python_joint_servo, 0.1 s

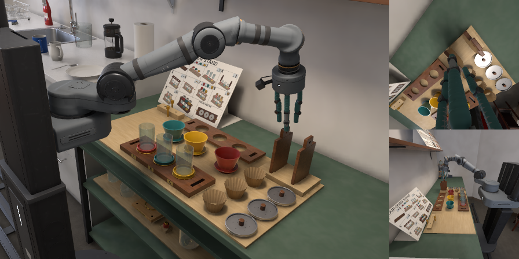R joints 58 -20 56 41 -15 86 -65, 609 -434 1006, 27 1 -96, 1 -100 0, 48. Torso joints 769. Base. Camera -358 -974 1500, 62 63 -46, 73 -68 5
arm.servo_j([1.019, -0.357, 0.969, 0.709, -0.257, 1.494, -1.140])
arm.gripper.move(0.048)
torso.move(0.769)
base.move(0.000, 0.000, 0.000)

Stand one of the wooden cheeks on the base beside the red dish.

arm.servo_j([1.041, -0.388, 0.977, 0.747, -0.234, 1.434, -1.117])
